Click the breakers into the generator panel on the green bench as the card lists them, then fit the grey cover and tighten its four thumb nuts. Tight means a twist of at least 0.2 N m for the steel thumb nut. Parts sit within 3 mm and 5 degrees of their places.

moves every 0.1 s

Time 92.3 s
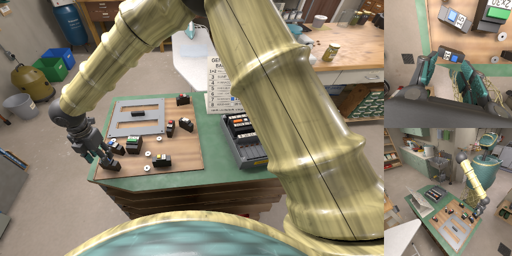C549 R411645341500600500598500482054e507513340 E499548

R500502500
R502510500500501499500
R504519500e495510503
R502521500e500517510
R501518500e504521514
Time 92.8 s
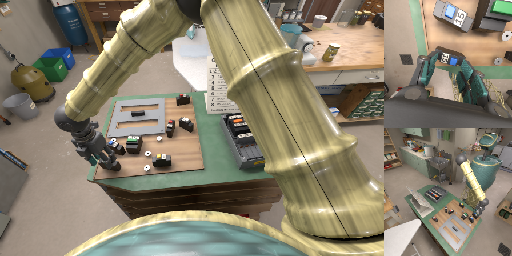C549 R412651342500600500598499481054e506517342 E499548

R501511500e503514509
Re501504503
hold
R500499500501500500477
hold
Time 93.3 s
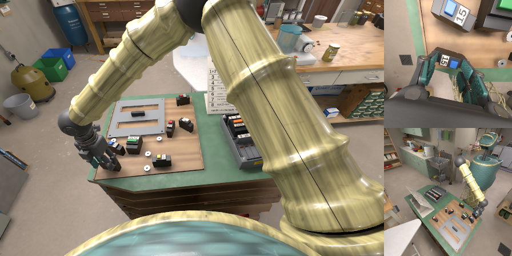C549 R412654342500600500598500481053e506521345 E499548

hold
hold
hold
hold
R500493500
R500484500
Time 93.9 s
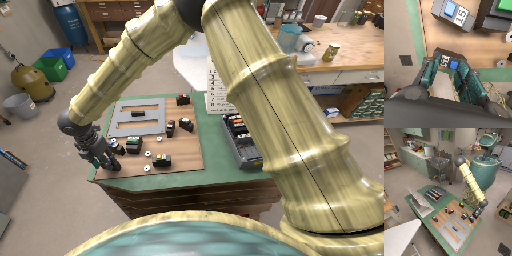C549 R412653342500600500598500481041e506520344 E499548

R500469499e513486498
R501456499e519481497
R505452501500498500500e523477495
R511456502499496500500e526479496
R520470503499492500500e530486501
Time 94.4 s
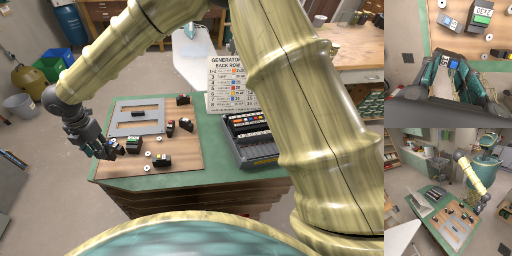C549 R414631342500600500599500484041e517509342 E499548

R530484505500489500500e534492506
R541494507500485500500e541496509
R551498508499481500500e550499510
R560500509499477499500e559502511
R567499511500475499500e567504509
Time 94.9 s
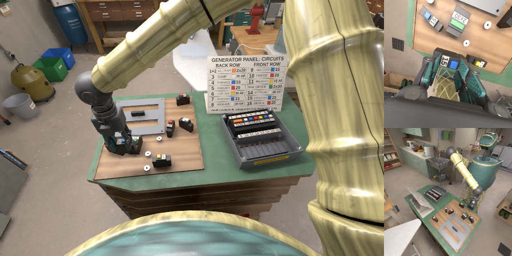C549 R439627346500600500599500516041e542507347 E499548

R571500512500473499500e573506505
R572500512500472499500e575509501
R572500512500473499500e576510497
R572500511499473499500e577512492
R573500511499473499500e577514486
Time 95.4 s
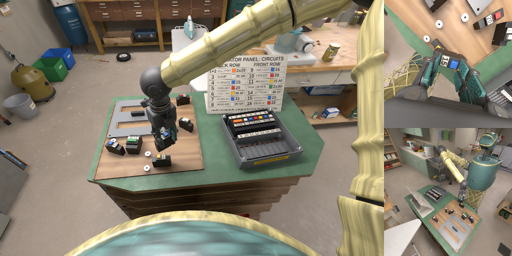C549 R478627353499600500578501563041e585512346 E499548

R573500512500473499500e576515480
R572500512500472499500e574518476
R571501512500472499500e571519471
R572502513500473499500e569520466
R572504512500473499500e565523463
